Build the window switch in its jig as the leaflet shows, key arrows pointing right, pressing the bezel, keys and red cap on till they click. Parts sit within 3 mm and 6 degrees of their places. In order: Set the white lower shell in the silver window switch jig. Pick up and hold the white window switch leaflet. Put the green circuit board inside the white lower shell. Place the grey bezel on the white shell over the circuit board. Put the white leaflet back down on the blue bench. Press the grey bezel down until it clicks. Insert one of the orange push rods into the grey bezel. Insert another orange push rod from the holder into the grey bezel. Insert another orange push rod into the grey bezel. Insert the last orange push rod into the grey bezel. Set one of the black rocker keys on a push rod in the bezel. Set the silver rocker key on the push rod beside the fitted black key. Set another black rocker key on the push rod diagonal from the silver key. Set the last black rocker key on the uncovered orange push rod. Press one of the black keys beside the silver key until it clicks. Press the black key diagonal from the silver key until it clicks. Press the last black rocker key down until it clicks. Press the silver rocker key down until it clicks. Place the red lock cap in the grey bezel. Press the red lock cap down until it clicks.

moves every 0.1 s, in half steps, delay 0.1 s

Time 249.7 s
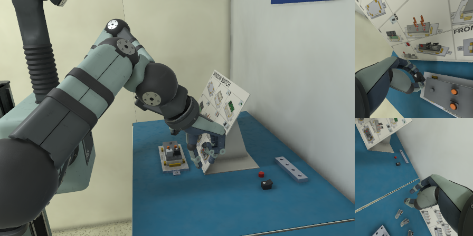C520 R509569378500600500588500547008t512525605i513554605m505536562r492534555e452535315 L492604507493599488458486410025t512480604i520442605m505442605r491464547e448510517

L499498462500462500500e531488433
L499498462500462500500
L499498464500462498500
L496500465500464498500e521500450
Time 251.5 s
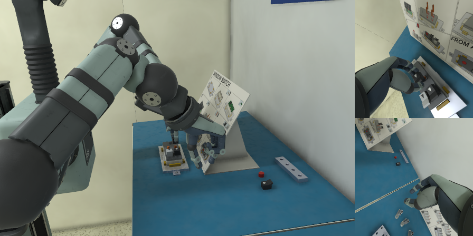C520 R509569378500600500588500547008t512525605i513554605m505536562r492534555e452535315 L493603489501599488514488402025t512480604i520443605m505442605r491464547e457507493

Lt502487497i499508498
hold
hold
hold
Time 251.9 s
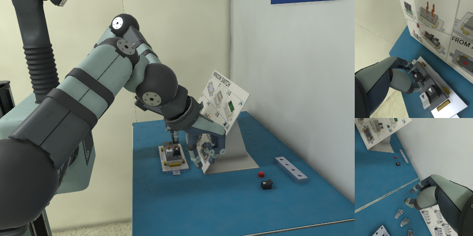C520 R509569378500600500588500547008t512525605i513554605m505536562r492534555e452535315 L493603490501599488514488402025t512480604i520443605m505442605r491464547e457507494

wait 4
L498500502500500498500
L498502504503498494500
L496506503
L496510501
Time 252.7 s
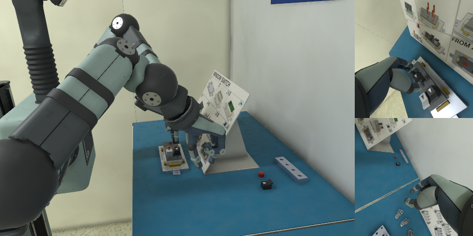C520 R509569378500600500588500547008t512525605i513554605m505536562r492534555e452535315 L493604490504599489514489402025t512480604i520443605m505442605r491464547e457507493

L498512502
L498510502
L498510502
L498510502500500498500
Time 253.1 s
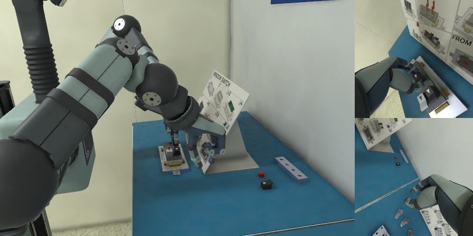C520 R509569378500600500588500547008t512525605i513554605m505536562r492534555e452535315 L492606490504599489514489402025t512480604i520443605m505442605r491464547e458508493

L498512502
L498512502
L498510502
L498508502
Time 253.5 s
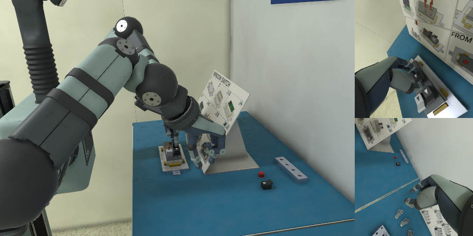C520 R509569378500600500588500547008t512525605i513554605m505536562r492534555e452535315 L493609490504599490514489402025t512480604i520443605m505442605r491464547e460510493

L498506502
hold
hold
hold
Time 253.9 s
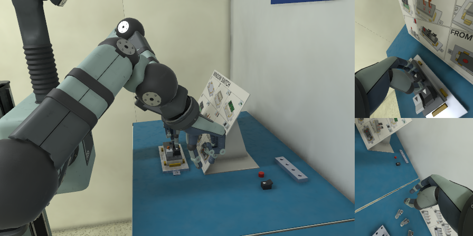C520 R509569378500600500588500547008t512525605i513554605m505536562r492534555e452535315 L493610490504599490514489402025t512480604i520443605m505442605r491464547e460510493

Lt501493499i499504499m500504499
Lt500499500i500501500m500501500
Lt500501500i500499500m500499500
hold
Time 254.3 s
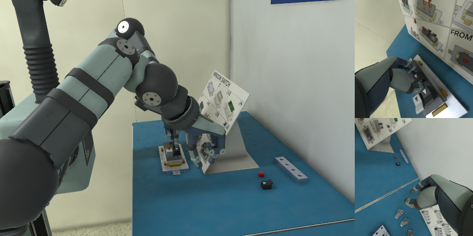C520 R509569378500600500588500547008t512525605i513554605m505536562r492534555e452535315 L493610490504599490514489402027t512481605i520442605m505442606r491464547e460510493

Lt500501500i500499500m500499500
Li500499500m500499500
Lt500503500i500497500m500497500
hold
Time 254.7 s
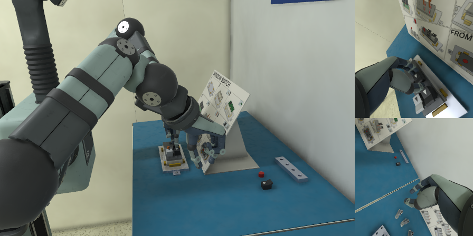C520 R509569378500600500588500547008t512525605i513554605m505536562r492534555e452535315 L493610490504599490514489402030t512482604i520440605m505440606r491464547e460510493

hold
Lt500502500
L498492500
L498482500
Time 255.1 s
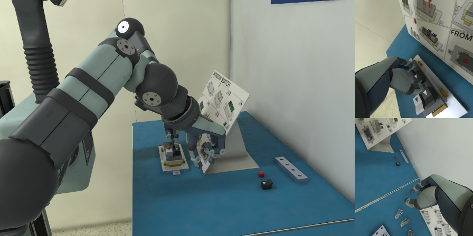C520 R509569378500600500588500547008t512525605i513554605m505536562r492534555e452536315 L493609490504599490514489402034t512484604i520438605m505438606r491464547e460510493

L496476501
L496476501t500499500r500501503
L498484502r500501504
L500492502t501499500r500501504
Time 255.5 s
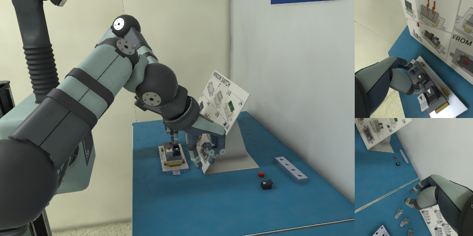C520 R509568378500600500588500547008t512525605i513554605m505536562r492534555e452536315 L492605490504599489514489402034t512484604i520438605m505438606r491465549e457508493

Lr500501505
Lr500501504
Lr500501504
L496492501
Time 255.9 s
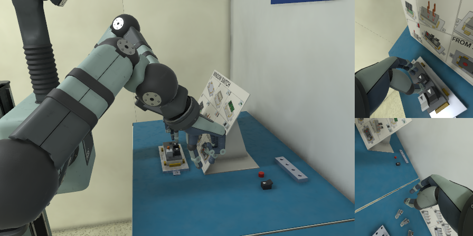C520 R509569378500600500588500547008t512525605i513554605m505536562r492534555e452535315 L493605490504599489514489402034t513484604i520438605m505438606r491466554e457508493

L498478502
L498470502
L498470502
L498478502
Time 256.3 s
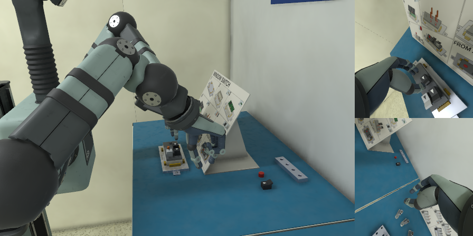C520 R509569378500600500588500547008t512525605i513554605m505536562r492534555e452535315 L492599490504599490514489402034t513484604i520438605m505438606r491467556e454505493

hold
L498498502
hold
hold
hold
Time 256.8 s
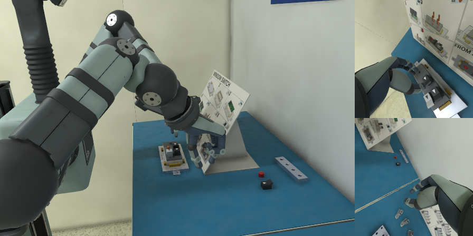C520 R509569378500600500588500547008t512525605i513554605m505536562r492534555e452535315 L493598490504599489514489402034t513484604i520438605m505438606r491467556e453504493

L498498502498504502500
L498496502496510503500
L498494504491516505500e495502526
L497492508489522507500
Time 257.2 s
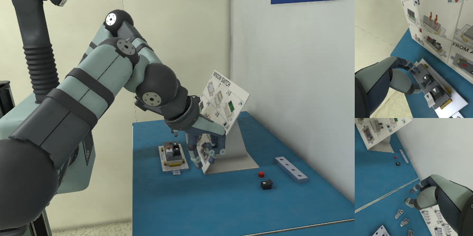C520 R509569378500600500588500547008t512525605i513554605m505536562r492534555e452536315 L492597490501599486508486401034t513484604i520438605m505438606r491467556e452504496

L499490508487528506500e486502545
L499486508483534506500e483504554
L497484510483540506500e478506562
L496482514483546504500e471510565
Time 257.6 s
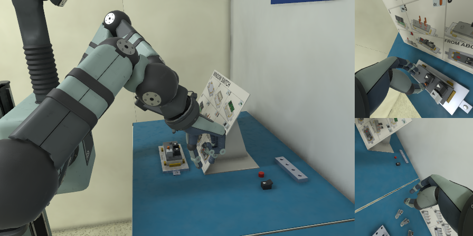C520 R509568378500600500588500547008t512525605i513554605m505536562r492534555e452535315 L492595491491597476484475405034t513484604i520438605m505438606r491467556e448505507

L496482514481552504500e467514570
L496480516482556502500e464520574
L493480519486560496500e460526574
L493480521489562493500e456532573
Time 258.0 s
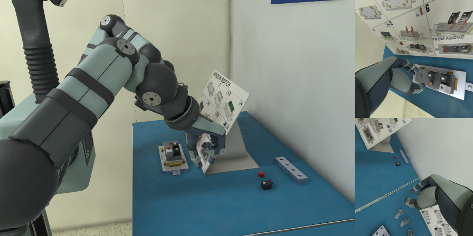C520 R509569378500600500588500547008t512525605i513554605m505536562r492534555e452536315 L491591494480593470452464420034t513484604i520438605m505438606r491467556e442507519

L493480523489562491500e454538573
L493480525494562487500e455542569
L492482527498562484500e456548563
L494484529500558482500e456552559
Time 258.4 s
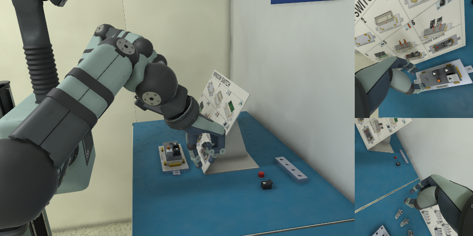C520 R509568378500600500588500547008t512525605i513554605m505536562r492534555e452536315 L490586500476594477415468458034t513484604i520438605m505438606r491467556e429518539

L494488528503554480500e457554551
L495490526505550478500e460554545
L495490526509546479500e465552538
L495492526509540479500e468552532
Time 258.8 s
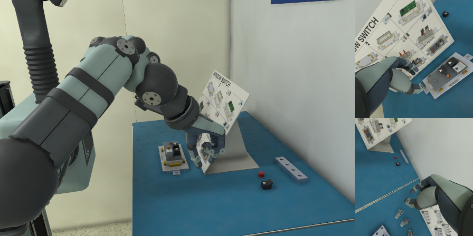C520 R509568378500600500588500547008t512525605i513554605m505536562r492534555e452536315 L489585506483598487402481489034t513484604i520438605m505438606r491467556e422527547

L495494522509534479500e468550526
L497494520510530481500e475542519
L498494516510524485500
L498496512507516489500
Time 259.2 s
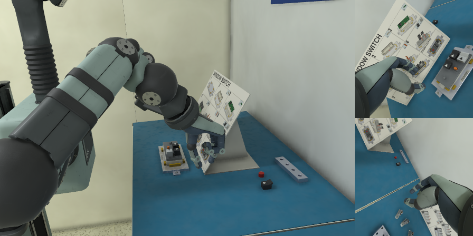C520 R509568378500600500588500547008t512525605i513554605m505536562r492534555e452536315 L489584511495600497401496513034t513484604i520438605m505438606r491467556e415538553

L497498508505510493500
L498498504502506496500
hold
L498500500
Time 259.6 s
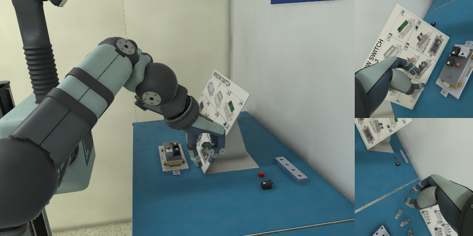C520 R509568378500600500588500547008t512525605i513554605m505536562r492534555e452536315 L490583513500600500402500520034t513484604i520438605m505438606r491467556e412542554

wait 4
L498498498
hold
L496500498
hold
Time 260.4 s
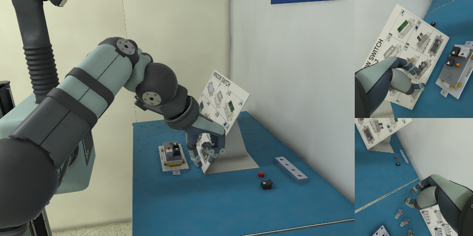C520 R509568378500600500588500547008t512525605i513554605m505536562r492534555e452536315 L490583512500600500402500520034t513484604i520438605m505438606r491467556e413542554

L498498500
hold
L504498488t500503500i500496500m500496500
L510500471500498498500t500506500i500493500m500494500
L521500446501496496500i500494500
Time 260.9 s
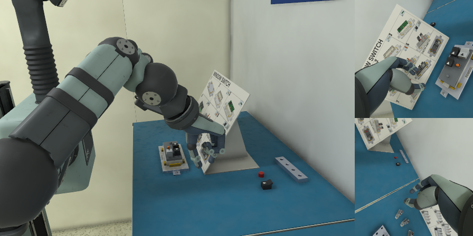C520 R509568379500600500588500547008t512525605i513554605m505536562r492534555e452536315 L490583511500600500402500519037t513485604i520436605m505436606r491467556e414539553

L530500421499494496500
L538502406499494496500
L541502400499494494500
L541502398499492494500e588436427
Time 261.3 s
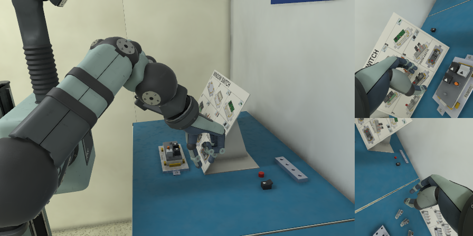C520 R509568379500600500588500547008t512525605i513554605m505536562r492534555e452536315 L497584496502600500401502516045t513490604i520432605m505432606r491467556e424527546

L539502400499492494500
L539502400499492496500
L539502400499492496500
L541504400499494494500
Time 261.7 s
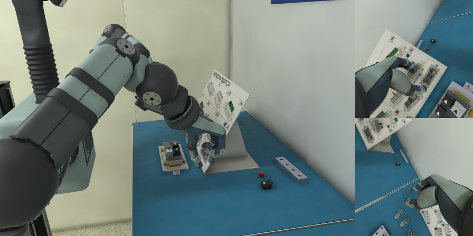C520 R509569378500600500588500547008t512525605i513554605m505536562r492534555e452536315 L508584471506600500401506509046t513490604i520431605m505432606r491467556e446512522

L543504403499494494500
L550508408499492494500e561500399
L559516415499492494500e561516403
L571524431499492492500e558528413
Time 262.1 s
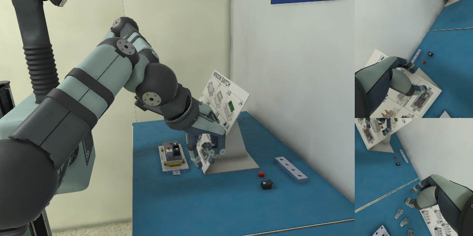C520 R509569378500600500588500547008t512525605i513554605m505536562r492534555e452536315 L517585452510599500401510504046t513490604i520431605m505432606r491467556e456510505

L583532448499492492500
L589540467499492494500
L593544484499494494500
L592544494501494494500
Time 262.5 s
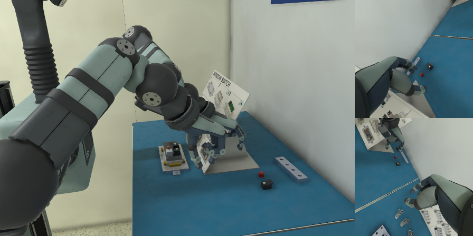C520 R509569378500600500588500547008t512525605i513554605m505536562r492534555e452535315 L538594439515599501401515497046t513490604i520431605m505432606r491467556e470521485

L589544497501494494500
L573544497499496494500
L554546501499496496500
L532542504501496496500
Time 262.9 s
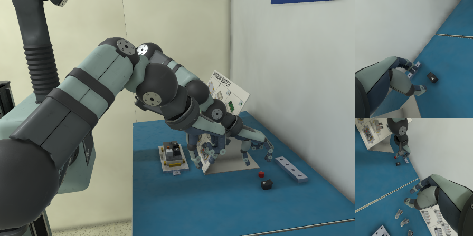C520 R509569378500600500588500547008t512525605i513554605m505536562r492534555e452535315 L555603438518598501402518494046t513490604i520431605m505432606r491467556e476530478

L512534504
L500520502500498498500
hold
L498500504
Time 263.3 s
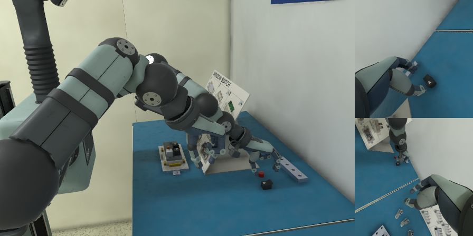C520 R509569378500600500588500547008t512525605i513554605m505536562r492534555e452535315 L559610438519598502402519491046t513490604i520431605m505432606r491467556e479537474

hold
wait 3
L496498503
hold
hold
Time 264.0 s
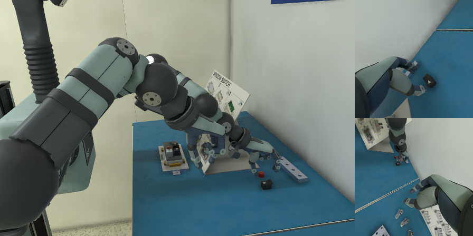C520 R509569378500600500588500547008t512525605i513554605m505536562r492534555e452535315 L559610438519598502402519491046t513490604i520431605m505432606r491467556e479537475

hold
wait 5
L500510498
L503522492498498500500
L503530494
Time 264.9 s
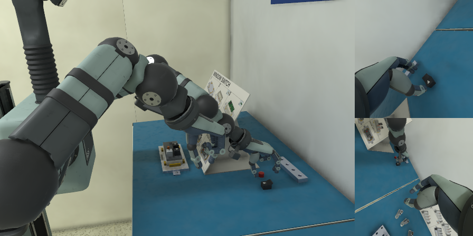C520 R509568378500600500588500547008t512525605i513554605m505536562r492534555e452535315 L560613437519598502402519491046t513490604i520431605m505432606r491467556e479539474

L500532498
L498528500
L498518502
L498510502
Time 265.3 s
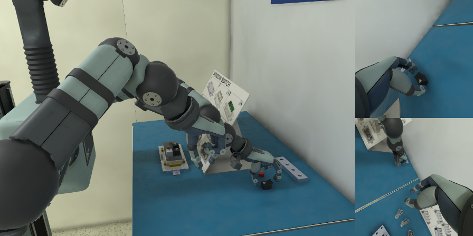C520 R509569378500600500588500547008t512525605i513554605m505536562r492534555e452535315 L560619437519598502402519490046t513490604i520431605m505432606r491467556e480543473

hold
hold
Lt500497500i500502500m500502500
Lt500494500i500505500m500506500
hold
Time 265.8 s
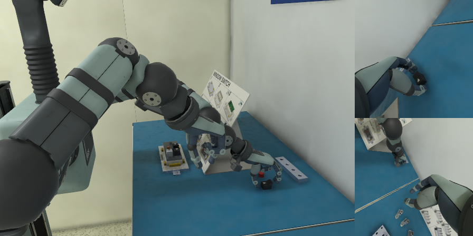C520 R509569378500600500588500547008t512525605i513554605m505536562r492534555e452535315 L560620437519598502402519490041t513488604i520433605m505434606r491467556e480544472

Lt500495500i500505500m500506500
Lt500496500i500505500m500506500
Lt500496500i500505500m500506500
Lt500496500i500505500m500506500
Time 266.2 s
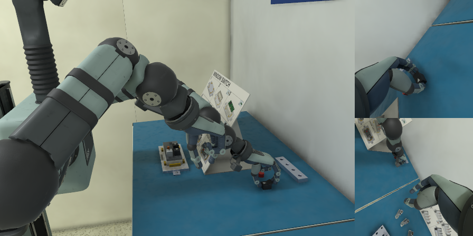C520 R509569378500600500588500547008t512525605i513554605m505536562r492534555e452535315 L560620437519598502402519490030t513483604i520439605m505441606r491467556e480543472

Lt500501500i500505500m500501499
Li500505500
Lt500496499i500501500m500503499
Lt501488498i499502499m500506499r500499498
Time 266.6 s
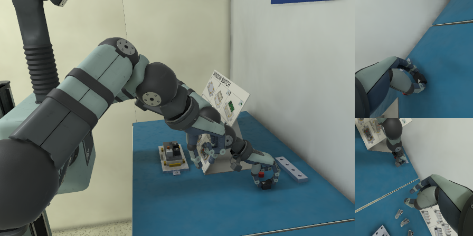C520 R509569378500600500588500547008t512525605i513554605m505536562r492534555e452535315 L560620437519598502402519490028t513484605i520443606m505442605r491467556e480543472

Lt501483496i499504498m500508498r501500497
Li499506498
Lm499508497r500500498
Lm499509497r500500498
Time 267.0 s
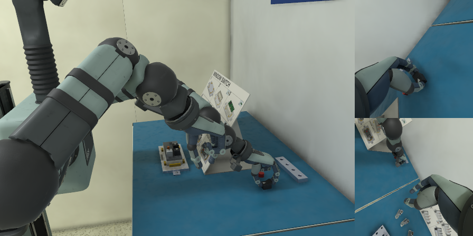C520 R509569378500600500588500547008t512525605i513554605m505536562r492534555e452535315 L560620437519598502402519490025t513480604i520443605m505444605r492466553e480543472

Lr500500498
Lr500500498
L496494501
L498480502m500508497r500500498
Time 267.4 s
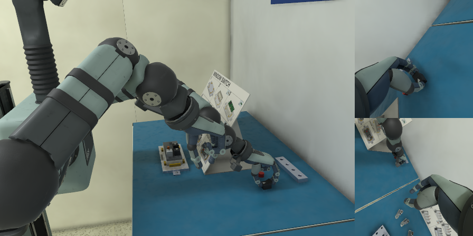C520 R509569378500600500588500547008t512525605i513554605m505536562r492534555e452535315 L560619437519598502402519490024t513480604i520443605m505444605r492466550e480543472

L496460501
L488434502
L477418503500502500500t500486497r500499498e483450520
L459432505500514502500
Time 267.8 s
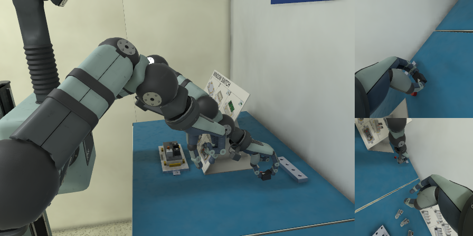C520 R509569378500600500588500547008t512525605i513554605m505536562r492534555e452535315 L558607437519598501402519491025t513480604i520443605m505444605r492466549e478535475

L439458506500528502500
L422478508500536502500
L410490507500538502500r500499500
L407496504500538502500
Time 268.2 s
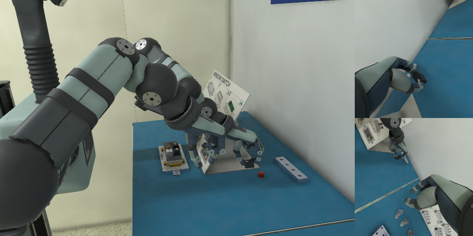C520 R509569378500600500588500547008t512525605i513554605m505536562r492534555e452535315 L542601438518598497403518515025t513481604i519443605m505444605r492465547e472524490

L407498504500538502500
L410498511502538502500
L413498517502536502500e470494573
L418496524500536502500
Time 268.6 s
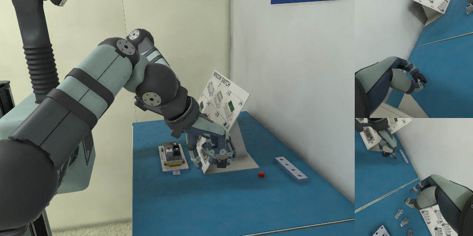C520 R509569378500600500588500547008t512525605i513554605m505536562r492534555e452536315 L523601439516599493411517542025t513481604i519443605m505444605r492464547e465520505

L425496533499538504500
L430498541499538504500
L433498548500538502500
L438496557502538500500
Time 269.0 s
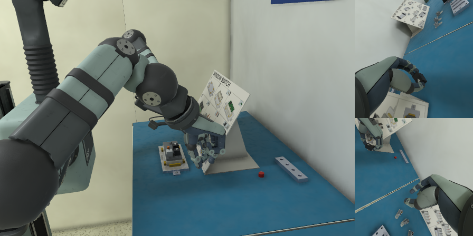C520 R509568378500600500588500547008t512525605i513554605m505536562r492534555e452536315 L509600446512599490424516563025t513481604i519443605m505444605r492464547e459521519

L443496565502538502500
L450496576502538502500
L457498583502536500500
L460496588502536500500
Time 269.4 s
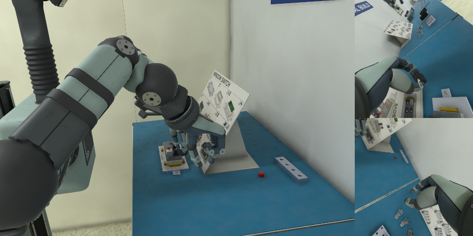C520 R509568378500600500588500547008t512525605i513554605m505536562r492534555e452536315 L496600463508599488447515584025t513481604i519443605m505444605r492464547e440529541

L462496590502538502500e431542554
L464498590502536502500
L467500584502534500500
L473502567504530501500
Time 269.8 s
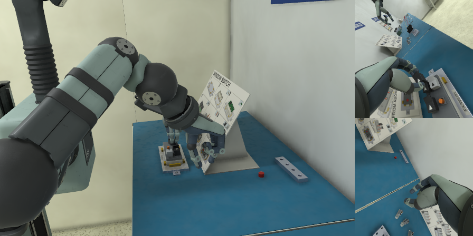C520 R509568378500600500588500547008t512525605i513554605m505536562r492534555e452536315 L488600482504599486472514595025t513481604i519443605m505444605r492464547e426537551

L480508548504524502500
L490514527502516502500
L496518512502512500500
L498512504
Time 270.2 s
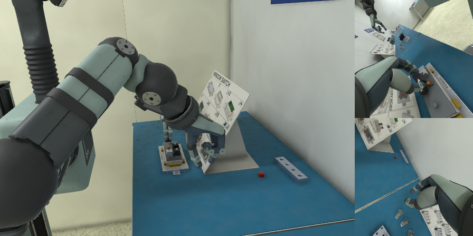C520 R509568378500600500588500547008t512525605i513554605m505536562r492534555e452536315 L485602489502599487486513598025t513481604i519443605m505444605r492464547e425538551

hold
hold
hold
hold
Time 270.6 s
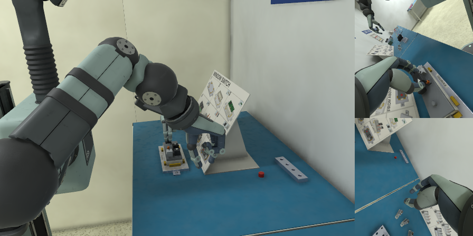C520 R509568378500600500588500547008t512525605i513554605m505536562r492534555e452536315 L485603489501599488486512598025t513481604i519443605m505444605r492464547e425538551

L500500498
hold
hold
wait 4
Lt499486496i500505499m500509496r500499499
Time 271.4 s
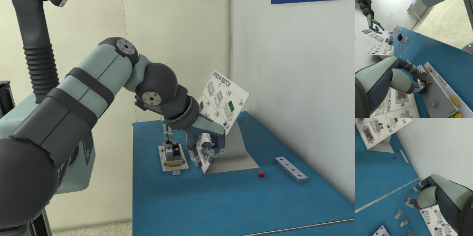C520 R509568378500600500588500547008t512525605i513554605m505536562r492534555e452536315 L486603489501599488486512598025t513481604i519443605m505444605r492464547e426538551

hold
hold
L496500498502502500500
L496502498504506499500
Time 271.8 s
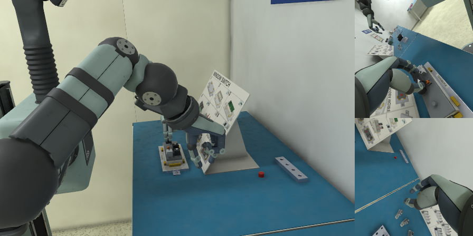C520 R509568378500600500588500547008t512525605i513554605m505536562r492534555e452536315 L486603489501599488486512598024t512481604i520444605m506444605r492464546e426538551

L496506498504506499500t501485497
L496510498502504500500
L496510498
L498510500
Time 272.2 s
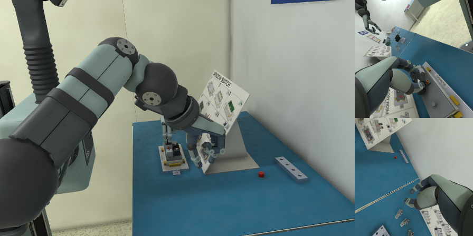C520 R509568378500600500588500547008t512525605i513554605m505536562r492534555e452536315 L485605488501599490490510599024t512481604i520444605m506444605r492464546e428537550

L498510500
L498510500
L498510500t502485496
L498510500
